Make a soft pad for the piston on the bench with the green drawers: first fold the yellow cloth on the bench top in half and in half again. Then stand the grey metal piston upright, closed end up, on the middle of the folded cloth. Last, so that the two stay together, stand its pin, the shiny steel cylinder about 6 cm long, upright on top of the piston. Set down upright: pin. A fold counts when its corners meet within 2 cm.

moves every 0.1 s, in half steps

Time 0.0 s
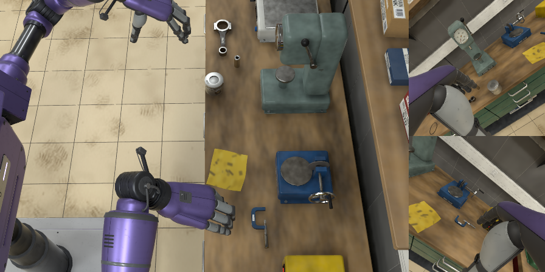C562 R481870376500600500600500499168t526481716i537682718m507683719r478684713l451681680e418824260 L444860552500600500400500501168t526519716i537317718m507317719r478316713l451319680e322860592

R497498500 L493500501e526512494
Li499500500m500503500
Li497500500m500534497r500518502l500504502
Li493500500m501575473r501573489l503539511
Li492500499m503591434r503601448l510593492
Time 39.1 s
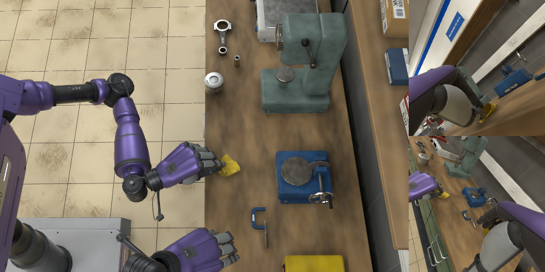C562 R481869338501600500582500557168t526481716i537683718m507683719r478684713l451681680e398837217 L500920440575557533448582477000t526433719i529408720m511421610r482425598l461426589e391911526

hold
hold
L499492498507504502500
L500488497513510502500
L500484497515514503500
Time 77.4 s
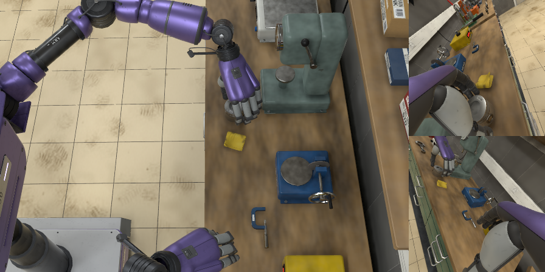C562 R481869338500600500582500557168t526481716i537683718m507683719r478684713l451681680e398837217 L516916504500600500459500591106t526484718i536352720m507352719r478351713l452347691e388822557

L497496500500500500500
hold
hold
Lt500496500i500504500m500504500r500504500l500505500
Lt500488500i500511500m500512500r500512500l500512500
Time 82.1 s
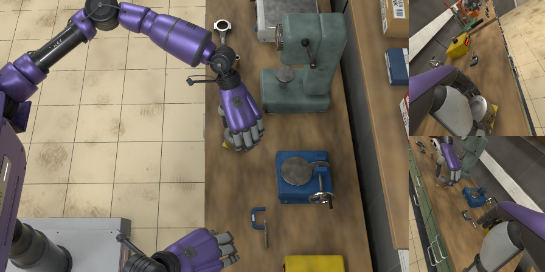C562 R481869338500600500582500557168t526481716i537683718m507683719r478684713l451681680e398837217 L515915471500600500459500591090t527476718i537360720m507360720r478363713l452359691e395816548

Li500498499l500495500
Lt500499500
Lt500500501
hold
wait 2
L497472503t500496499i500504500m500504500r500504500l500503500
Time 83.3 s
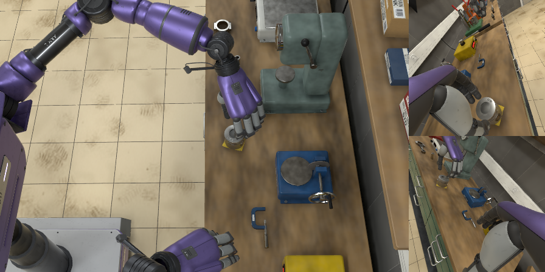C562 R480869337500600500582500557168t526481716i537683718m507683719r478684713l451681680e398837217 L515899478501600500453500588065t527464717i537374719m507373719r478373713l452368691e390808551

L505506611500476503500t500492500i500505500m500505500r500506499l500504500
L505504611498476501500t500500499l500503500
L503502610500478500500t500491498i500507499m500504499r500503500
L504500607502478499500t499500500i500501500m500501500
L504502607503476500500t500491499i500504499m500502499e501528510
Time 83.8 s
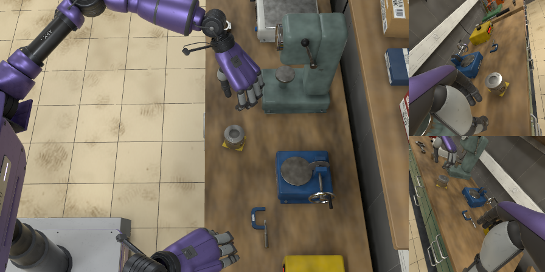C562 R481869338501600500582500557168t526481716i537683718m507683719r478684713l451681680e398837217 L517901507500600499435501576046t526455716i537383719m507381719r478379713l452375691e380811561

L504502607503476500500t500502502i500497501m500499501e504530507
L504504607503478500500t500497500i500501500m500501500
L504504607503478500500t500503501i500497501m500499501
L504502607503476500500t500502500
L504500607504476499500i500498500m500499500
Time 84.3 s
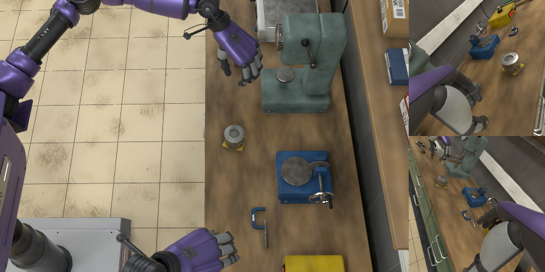C562 R481869338501600500582500557168t526481716i537683718m507683719r478684713l451681680e398837217 L519902536499600498420500560048t526455717i537380720m507380719r478379713l452375691e373815568

L504500607504476499500
L502500605502476499500
L502502605502478499500e525528489
L503502602504478499500e528530487
L502502580504482499500e531522481
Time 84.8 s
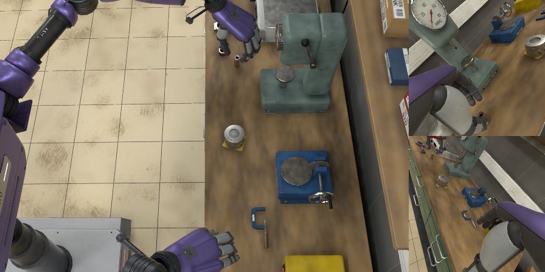C562 R481869338501600500582500557168t526481716i537683718m507683719r478684713l451681680e398837216 L520903563499600498410500543050t526456717i537380719m507380719r478379713l452375691e370819571

L501500554504488499500
L501498526504494499500
R497498500
hold
L496498495504500499500
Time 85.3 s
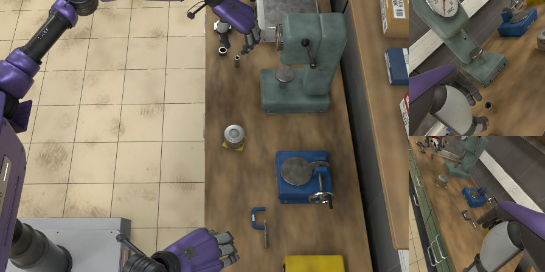C562 R481870338501600500582500557168t526481716i537683718m507683719r478684713l451681680e398837217 L521904573500600499406500535050t526456717i537380719m507380719r478379713l452375691e371820571

hold
hold
hold
hold
L497502481
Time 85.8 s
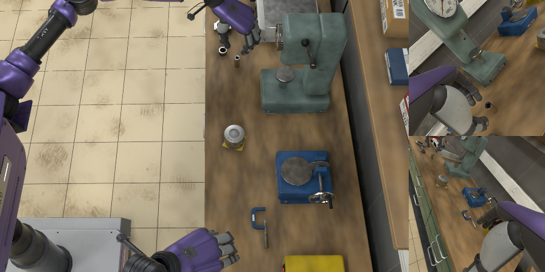C562 R481870338500600500582500557168t526481716i537683718m507683719r478684713l451681680e398837217 L521904573500600500406500535050t526456717i537380719m507380719r478379713l452375691e370820572

L497514463
L499534462
L499546474
L497548490
L493540498
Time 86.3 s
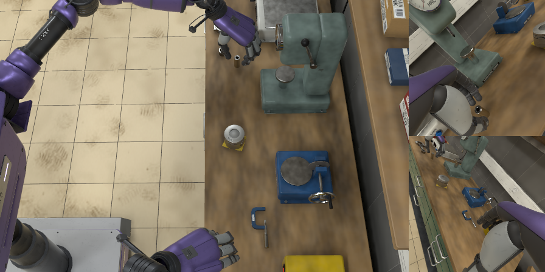C562 R481870338501600500582500557168t526481716i537683718m507683719r478684713l451681680e398837217 L522915566499600500406499535050t526456717i537380719m507380719r478379713l452375691e371821572

L493520501
hold
hold
hold
Lt500496500i500504500m500504500r500505500l500504500
Lt500488500i500511500m500512500r500512500l500512500
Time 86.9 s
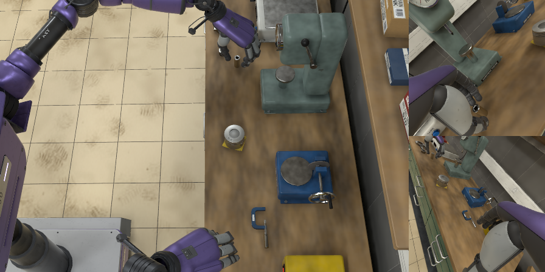C562 R481870338501600500582500557168t526481716i537683718m507683719r478684713l451681680e398837217 L521916566500600500406500535048t526455717i537381719m507381719r478380713l452376691e370823572

Li500511500m500512500r500513500l500512500
Lt500489500i500512500m500512500r500513500l501513500
Lt500490500i500512500m500512500r500511500l501512500
Lt500490500i500507500m500505500r500506500l500506500
Lt500502500i500506500m500499500r500504500l500504499
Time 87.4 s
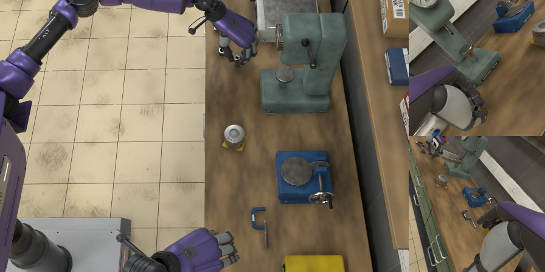C562 R481870338501600500582500557168t526481716i537683718m507683719r478684713l451681680e398837217 L521916566500600500406500535017t526441718i537398720m507397720r478399713l452396692e370823572

Lt500496498i500502499m500502498r500504500l500504500
Lt501492497i499504498m501505498
L497498500t501492498i499502499l500502500
Lt501492498i500503499
Lt500491498i500504499
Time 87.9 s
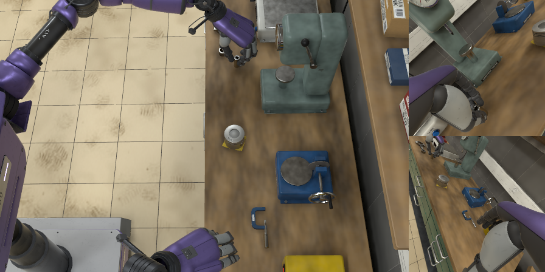C562 R481870338500600500582500557168t526481716i537683718m507683719r478684713l451681680e398837217 L522916566500600500406500535016t527440718i536399720m507398719r478404713l452400691e371823572

hold
hold
hold
Le534528482
Le530540485
Le532544486
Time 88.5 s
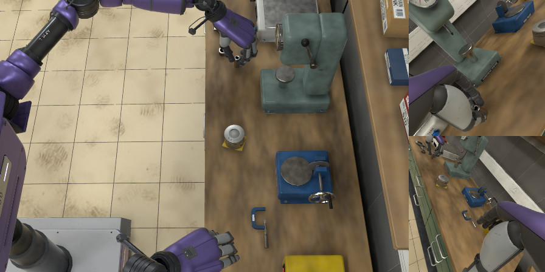C562 R481870338501600500582500557168t526481716i537683718m507683719r478684713l451681680e398837217 L522916566500600500406500535015t527440718i537399720m507397720r478404713l452400691e370826573

Lt500490497i500505498m500505498e531540484
Lt499491497m500504498e531540484
Re508508509 Lt500490497m500505498e533542483
Lt500489497i499506498e533540480
Lt500488497e533542480
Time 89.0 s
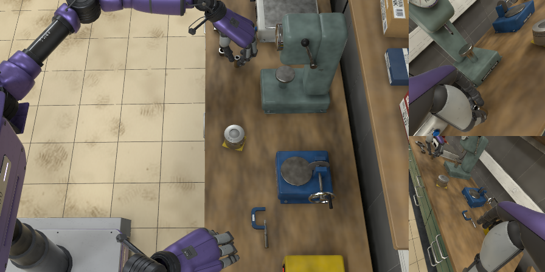C562 R481870338501600500582500557168t526481716i537683718m507683719r478684713l451681680e398837216 L521916566500600500406500535015t527439717i537399719m507397720r478404713l452400691e369834575

Le534538479
Le536538478
Le533538477
Lt499493498i500504499e537540476
Lt499492497e535534476
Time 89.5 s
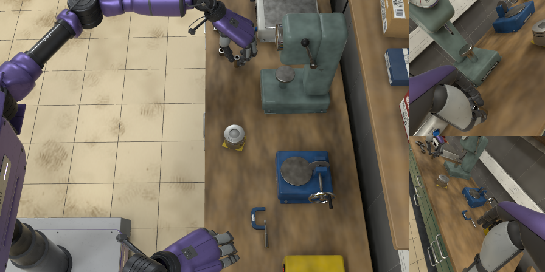C562 R481870338501600500582500557168t526481716i537683718m507683719r478684713l451681680e398836216 L522916566500600500406500535015t527439717i537399719m507397720r478404713l452400691e369842575

Lt500490497i499505498e538538473
Lt499492498i499504499m500504499e538538473
Lt500491497m500505498e539534472
Lt500493498e538538471
Lt500491497e538538471
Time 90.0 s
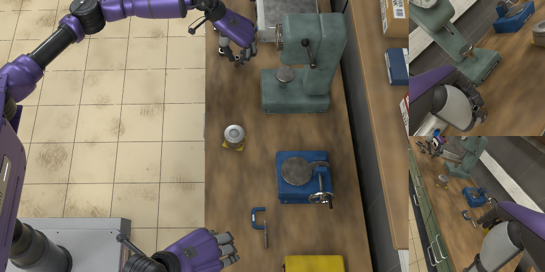C562 R481870338501600500582500557168t526481716i537683718m507683719r478684713l451681680e398836216 L522916566500600500406500535015t527439717i537399720m506397720r478404713l452400691e369850575

Lt500490497i500505498m501505498e541540468
Lt500488497i500506498e541536468
Le540534466
Lt500491498i499504499e541534465
Lt499492498e541532465
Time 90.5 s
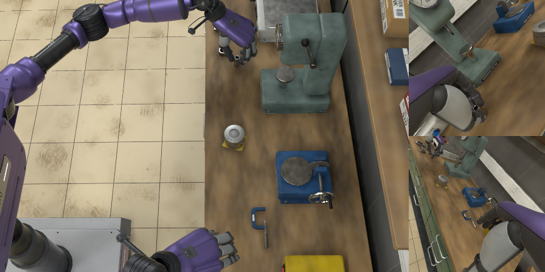C562 R481869338501600500582500557168t526481716i537683718m507683719r478684713l451681680e398836216 L521916566500600500406500535015t527439717i537399719m507397720r478404713l452400691e371859573

Lt499491497e544534463
Lt500489497i500506498e543536461
Le545534460
Le543532458
Le545532457
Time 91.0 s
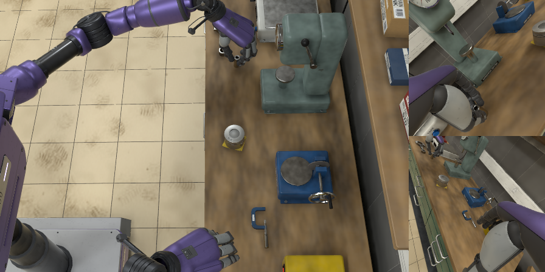C562 R481870338501600500582500557168t526481716i537683718m507683719r478684713l451681680e398836216 L521916566500600499406500535015t527439717i537400719m507397720r478404713l452400691e373868570

Le546530456
Le547530453
Le548526452
Le548524452
Le550522450
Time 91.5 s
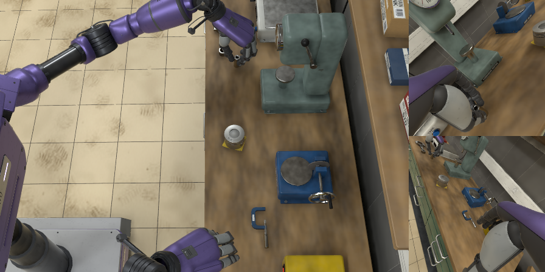C562 R481870338501600500582500557168t526481716i537683718m507683719r478684713l451681680e398836216 L521916566501600499406501535015t527439717i537400719m507397720r478404713l452400691e377877564

Le550522447
Le550518447
Le550514447
Le551512446
L499492496e548504449
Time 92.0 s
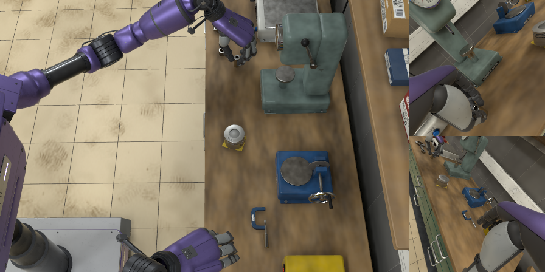C562 R481870338501600500582500557168t526481716i537683718m507683719r478684713l451681680e398837216 L521916566501600499406501535014t527439717i537400719m507397720r478404713l452400691e382885556

L499468493e546482461
L499440490
L498412486
L496406477m500506497
L494418455
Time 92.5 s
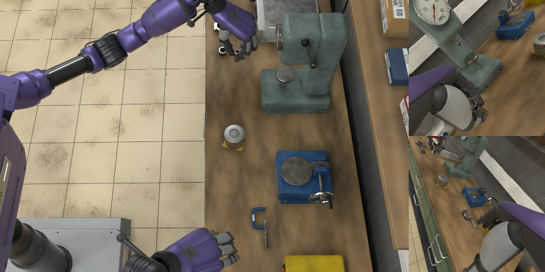C562 R481870338500600500582500557168t526481716i537683718m507683719r478684713l451681680e398836217 L521901563500600500406500535014t527439717i537400719m507397720r478404713l452400691e387880554

L494440431
L495466410
L491486400e528522458
L490498396e533532446
L490498396e536528443
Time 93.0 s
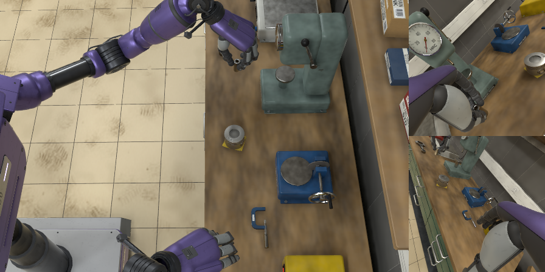C562 R481870338500600500582500557168t526481716i537683718m507683719r478684713l451681680e398837217 L520893540501600501406501534014t527439717i537400719m506398719r478404713l452400691e389885548

L492496394e534518448
L490496396e533512449
L492496397
L492496397
L492498394e536516438
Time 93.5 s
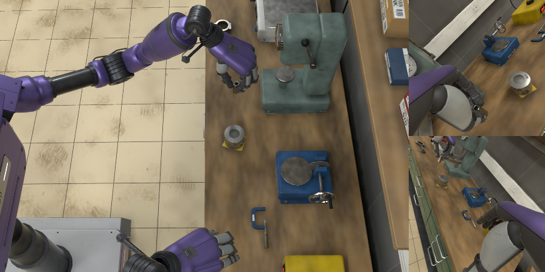C562 R481869338500600500582500557168t526481716i537683718m507683719r478684713l451681680e398836217 L518892512501600501406500534014t527439717i537400719m506398719r478404713l452400691e394892539

L492496397e545530410
L492496397e549536388
L491496403e544530387
L494496424e535514408
L494496450e527504436
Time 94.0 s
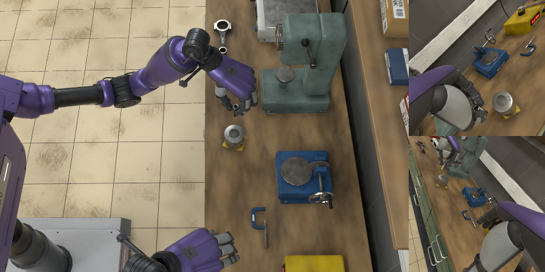C562 R481870338500600500582500557168t526481716i537683718m507683719r478684713l451681680e398836217 L517892487501600500406501534014t527439717i537400719m506398719r478404713l452400691e402901516

L496498477
hold
hold
hold
hold
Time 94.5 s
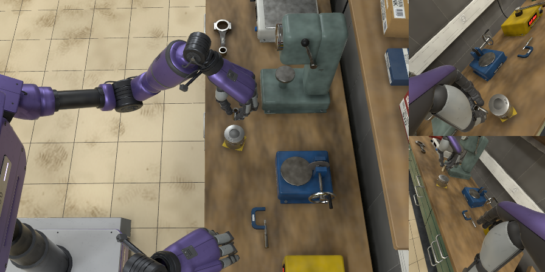C562 R481870338500600500582500557168t526481716i537683718m507683719r478684713l451681680e398837217 L516892484500600500406500535014t527439717i537400719m506398719r478404713l452400691e403902513

hold
hold
L498496501
hold
hold
L496498477e510502471
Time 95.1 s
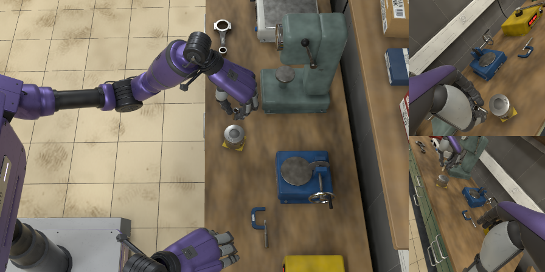C562 R481870338501600500582500557168t526481716i537683718m507683719r478684713l451681680e398837216 L517892484500600500406500535014t527439717i537400719m506398719r478404713l452400691e403902513

L494500455e513510447
L491504434e514514430
L492508431e513514429
L494518453e506516451
L496526480
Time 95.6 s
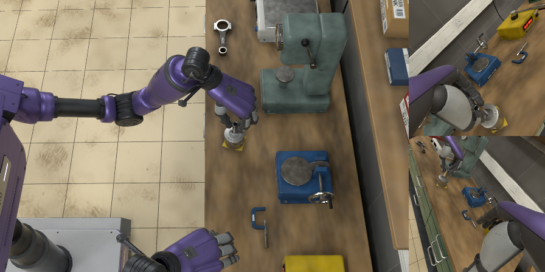C562 R481870337500600500582500557168t526481716i537683718m507683719r478684713l451681680e398836217 L516896471500600500406500535014t527439717i537400719m506398719r478404713l452400691e405907499

L497524497
L497514500
L496504498
hold
hold
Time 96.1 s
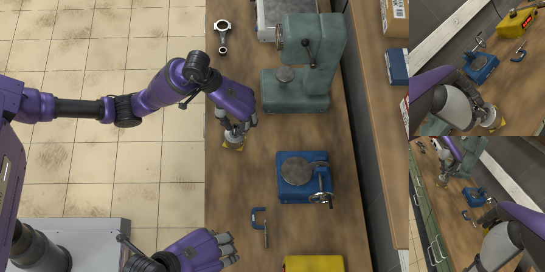C562 R481870338501600500582500557168t526481716i537683718m507683719r478684713l451681680e398837216 L516899470500600500406500535014t527439717i537400719m506398719r478404713l452400691e403909499

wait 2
L497498500
hold
Lt499489497
L497498500
Lt499491497i499504498m501505498
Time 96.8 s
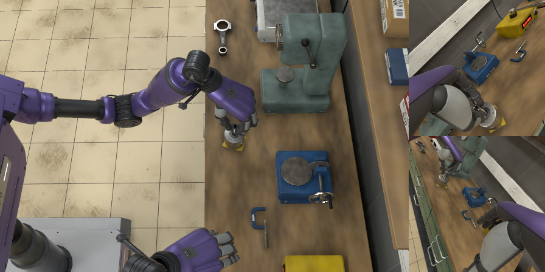C562 R481870338501600500582500557168t526481716i537683718m507683719r478684713l451681680e398837216 L516899470500600500406500535014t527439717i537400719m506398719r478404713l452400691e403909499

Lt500496499i500502499m500502499
Lt500501500i500499500m500499500
Lt500501500i500498500m500498500r500498500l500498500
Lt500503500i500497500m500497500r500496500l500496500
Lt500503500i500496500m500496500r500495500l500495500
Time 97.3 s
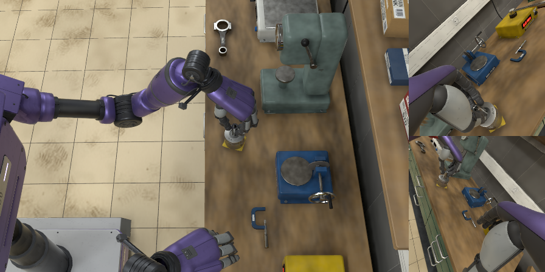C562 R481870338501600500582500557168t526481716i537683718m507683719r478684713l451681680e398837216 L515899470500600500406500535019t526442717i537398719m506395719r478402713l452398691e403909499

Lt500510500i500488500m500490500r500484500l499484500
L497498500t500509500i500488500m500490500r500483500l499484500
Ll500488500
Ll501496500
hold
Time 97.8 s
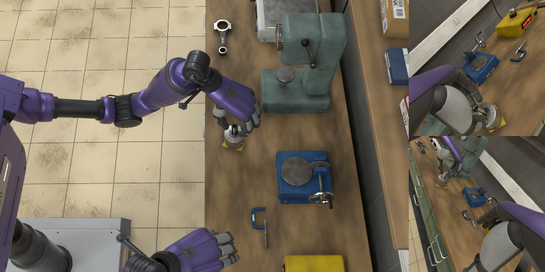C562 R481870338501600500582500557168t526481716i537683718m507683719r478684713l451681680e398837216 L515899470500600500406500535042t526452717i537384719m506384719r478383713l452380691e403909499

hold
Lm501500500
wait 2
L498474501t500503500i500497500m500497500r500497500l500497500
L498450501t500511500i500488500m500488500r500488500l500488500
L497428503t500513500i500486500m500486500r500487500l500486500e531452487
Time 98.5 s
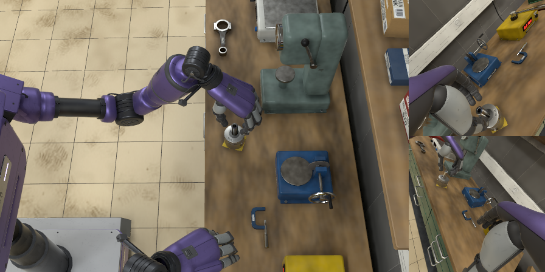C562 R481870338500600500582500557168t526481716i537683718m507683719r478684713l451681680e398837216 L516892471500600500406500535057t526460718i537376719m507376719r478375713l452371691e405906499

L491422508l500491500e531448490
L482430531e522456508
L468442556
L460456573
L458466575e489482562
